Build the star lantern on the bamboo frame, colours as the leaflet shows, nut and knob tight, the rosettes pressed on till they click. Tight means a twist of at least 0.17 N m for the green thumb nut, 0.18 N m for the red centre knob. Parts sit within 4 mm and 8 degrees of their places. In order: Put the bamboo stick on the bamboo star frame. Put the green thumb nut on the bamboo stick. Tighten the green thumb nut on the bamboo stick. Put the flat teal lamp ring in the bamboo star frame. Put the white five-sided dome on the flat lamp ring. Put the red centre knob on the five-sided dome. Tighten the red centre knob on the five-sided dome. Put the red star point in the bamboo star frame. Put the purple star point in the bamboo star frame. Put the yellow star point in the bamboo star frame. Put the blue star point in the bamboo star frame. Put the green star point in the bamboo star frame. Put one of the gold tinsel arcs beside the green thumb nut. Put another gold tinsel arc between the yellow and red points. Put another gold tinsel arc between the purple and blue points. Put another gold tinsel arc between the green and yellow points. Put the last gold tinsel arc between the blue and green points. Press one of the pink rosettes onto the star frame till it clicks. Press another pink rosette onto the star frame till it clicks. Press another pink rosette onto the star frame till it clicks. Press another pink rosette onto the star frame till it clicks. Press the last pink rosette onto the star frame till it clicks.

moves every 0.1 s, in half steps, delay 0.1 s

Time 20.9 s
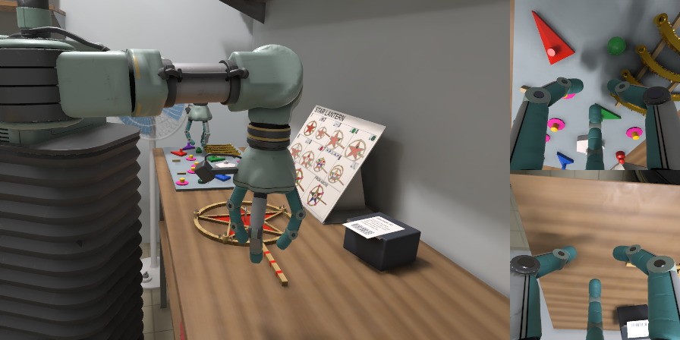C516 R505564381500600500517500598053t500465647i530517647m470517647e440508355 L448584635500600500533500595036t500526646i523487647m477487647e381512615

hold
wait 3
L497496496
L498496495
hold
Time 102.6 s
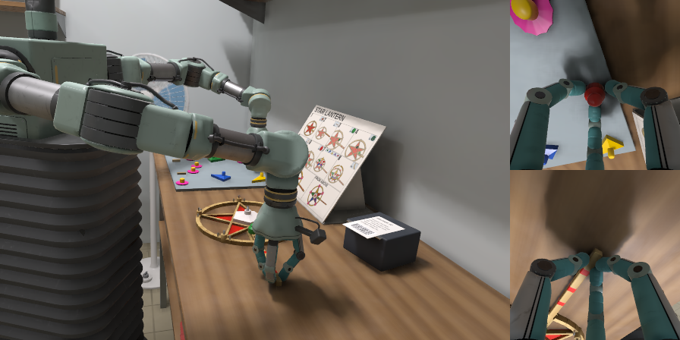C516 R514598414500600500404500471006t500483646i506506643m494506643e449522390 L505595597500600500590500544031t500524647i520488646m480488646e440514614

hold
Lt500496500i497502500m504502500
Lt500495500i496503500m504503500
Lt500495500m505503500
Lt500499500i499501500m501501500
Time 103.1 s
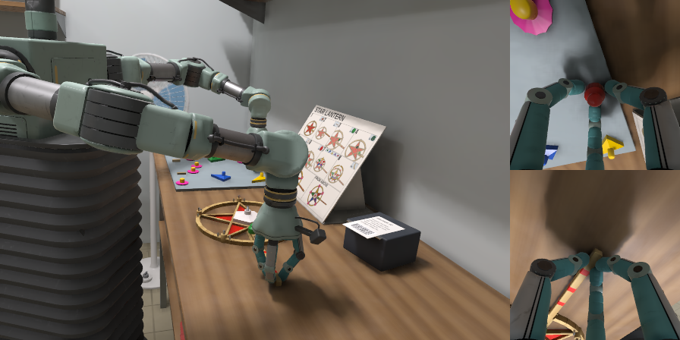C516 R514598414500600500404500471006t500483646i506506643m494506643e449522390 L505595597500600500590500544029t500522647i520489647m480489647e440514614

Lt500495498i494503497m506504497
Lt500491496i488507494m512507494
Rm505494496 Lt500489495i486508493m514508493
L496494498
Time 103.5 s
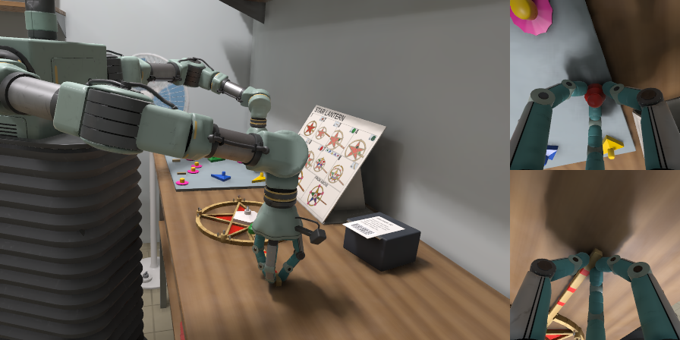C516 R514598414500600500404500471006t500483646i506506643m494506643e449522390 L505595597500600500590500544022t500519646i517490646m484491646e440515614

L496492498m513507493
L497482496t500490496m514507493
L496470494500498500500i487507494
L497454479500494500500i486508493
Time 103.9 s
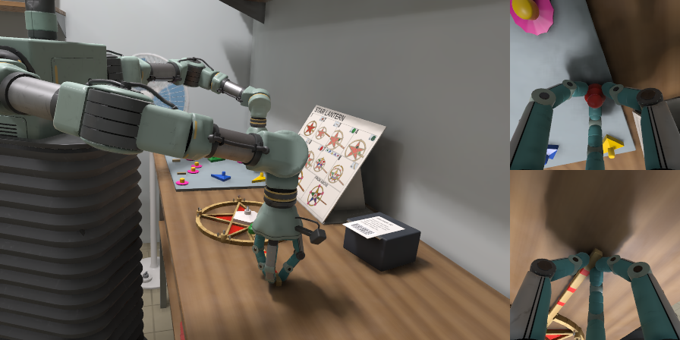C516 R514598414500600500404500472006t500483646i506506643m494506643e449522390 L505595597500600500590500544021t500518645i516491645m484491646e439514615

L496444460500488500500m514508493
L495444426500478500500t500489495m515508492
L493454398500470500500e531480478
L493470376500464500500e546482467
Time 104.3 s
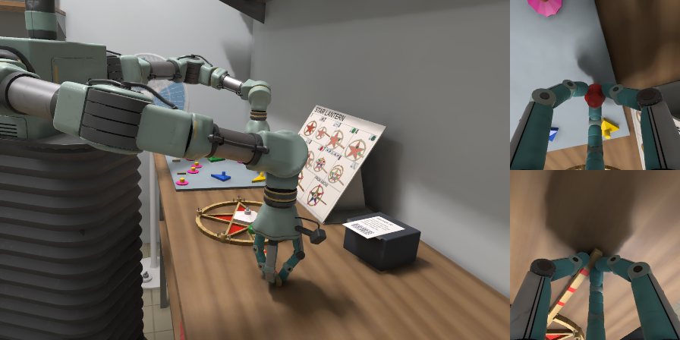C516 R514598414500600500404500472006t500483646i506506643m494506643e449522390 L505587592500600500587500549020t500518646i516491646m484491646e439512615

L492482369500460500500
L493490367500460500500
L491496366500460500500
L491496366500460500500
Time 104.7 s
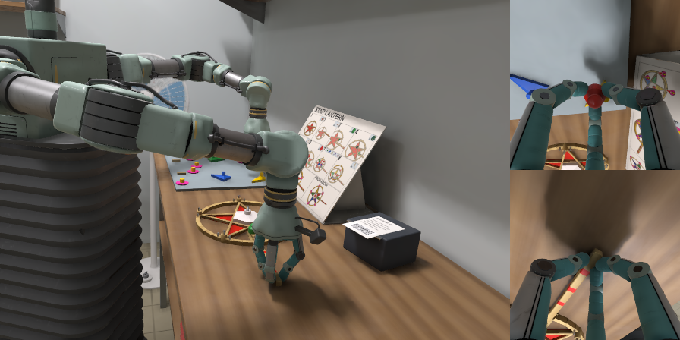C516 R514598414500600500404500472006t500483646i506506643m494506643e449522390 L504583571500600500574500567020t500518646i516491646m484491646e446509609

L491498366500460500500
L493496367498458499500
L492496369497458501500e565500425
L490496368497460501500
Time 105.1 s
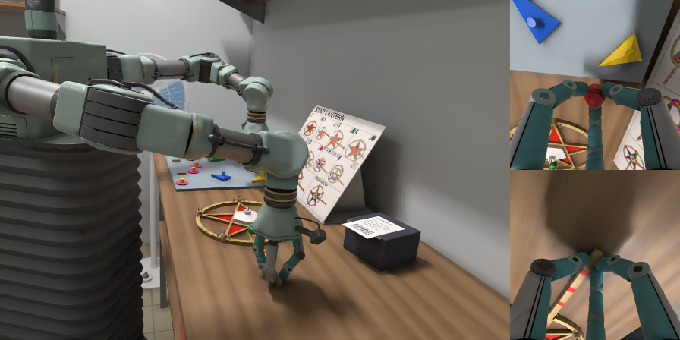C516 R514598414500600500404500472006t500483646i506506643m494506643e449522390 L503583548500600501557499582020t500518646i516491646m484491646e457510600

L490496368500460500500
L491496366500460500500
L493496367500460500500
L492498369498460499500
